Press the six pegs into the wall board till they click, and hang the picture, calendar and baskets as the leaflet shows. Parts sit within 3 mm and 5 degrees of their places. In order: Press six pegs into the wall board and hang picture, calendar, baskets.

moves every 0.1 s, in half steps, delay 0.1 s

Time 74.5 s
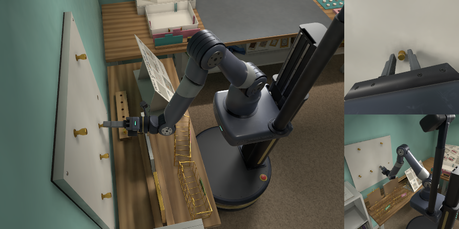C555 R439701380400492495491587549032e527628400

R589508528505492478500
R575512529507488472500
R561514532507488468500
R551514536507488464500
R538514540508490462500
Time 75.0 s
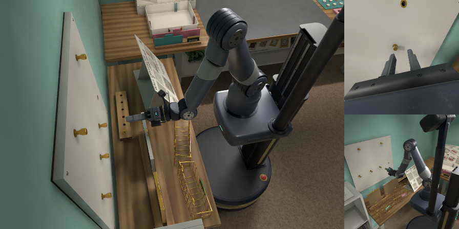C555 R458705388403519486508584554032e543615411

R524516541508492462500
R508522540507492464500
R492526540509494464500
R479530535511494464500
R469532531511494464500
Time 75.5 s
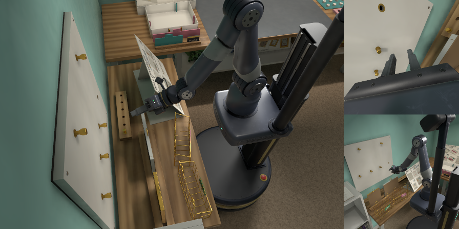C555 R459711398416551483531572562032e552610422

R463536531513494465500
R459538530515494465500
R459542530515494467500
R463544531515496467500
R469548533517496467500
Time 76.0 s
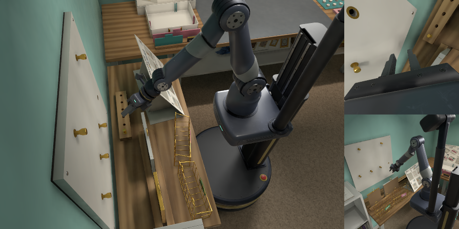C555 R448722406438577488548550572032e541614423

R475550533517496467500
R479554529517496469500
R481560527517496469500
R483568525517496467500
R487574524517496469500
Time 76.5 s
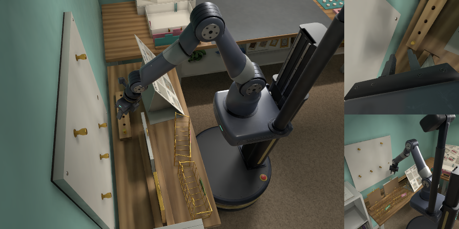C555 R442738414466594500556521580032e523625422

R487586520517496471500
R490594512515496475500
R494586506509498480500
R498568504504498490500
R500540502
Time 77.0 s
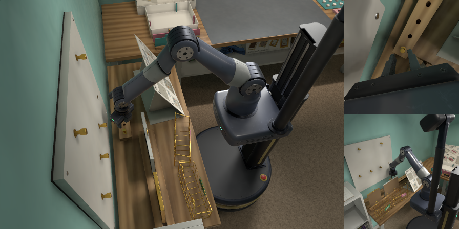C555 R439761417486599510556500583032e506643419

R502516500
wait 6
R502498500
hold
hold
hold
R500516500
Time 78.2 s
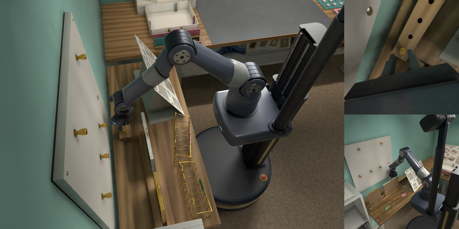C555 R439764417486598510555500583032e506644419

R500534500
R502544500
R502542502
R500534502
R500524500
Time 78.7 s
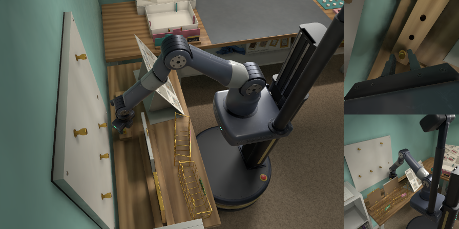C555 R439773417486599510555500583032e501651418

hold
R502502500
hold
R502498502500500500468
hold
